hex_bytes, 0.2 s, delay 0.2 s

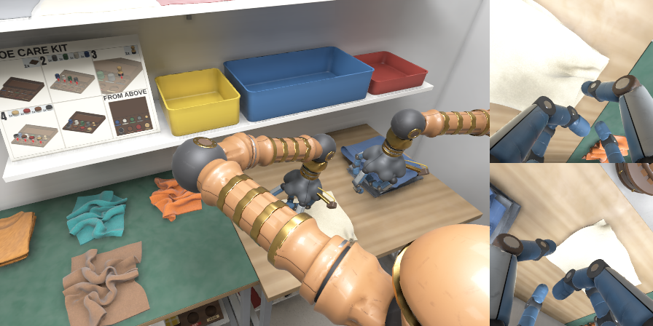R 416 725 758, -6 98 17, -94 0 -34, 54, tips 0 -45 179, -21 0 142, 0 29 179, -72 0 179. L 160 808 721, -21 98 1, -6 0 -100, 50, tips 0 35 179, -21 0 142, 0 -35 179, -72 0 179. Base. Camera 920, 0 64 77, 100 -1 0

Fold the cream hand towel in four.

800800800800800800B8C8008008008008008008008008008008008007C885482D7AA808691BEC800800800800800800800800800800800800800800800
